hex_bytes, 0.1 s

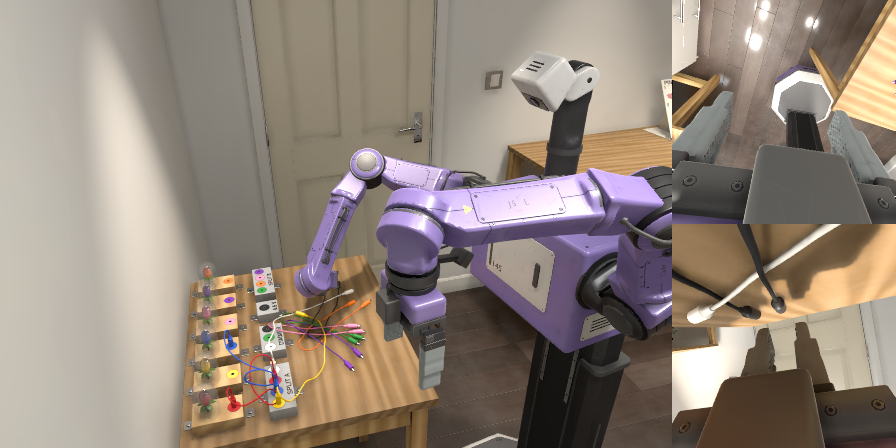R -76 838 1227, 12 55 82, -99 0 14, 23. L 78 500 535, 0 100 0, -36 0 93, 94. Base. Camera 882, -3 47 88, 100 6 0

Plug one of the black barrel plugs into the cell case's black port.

8467FE834800800800C0C800800800800800800000800800800
